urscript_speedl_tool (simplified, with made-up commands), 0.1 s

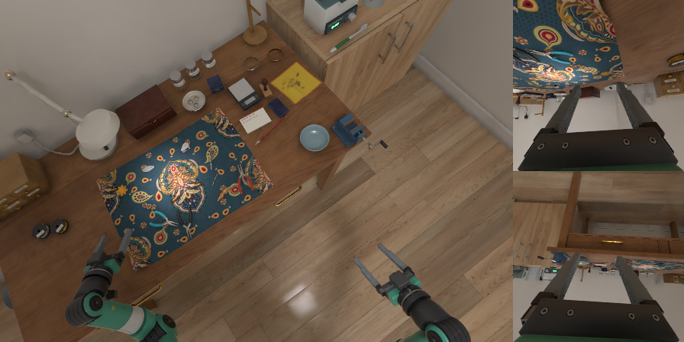R 242 841 14, -38 64 67, -87 0 -49, 70. L -523 833 71, -20 64 75, -97 0 -25, 69. Base. Camera 1697, -9 95 31, 100 10 0

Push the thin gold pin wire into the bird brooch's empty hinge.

right: speedl(in_tool([0.000, 0.000, 0.000, 0.00, 0.00, 0.00]), a=5)
right: rq_move(32)
left: speedl(in_tool([0.000, 0.000, 0.000, 0.00, 0.00, 0.00]), a=5)
left: rq_move(36)
set_base([0.000, 0.000, 0.00])
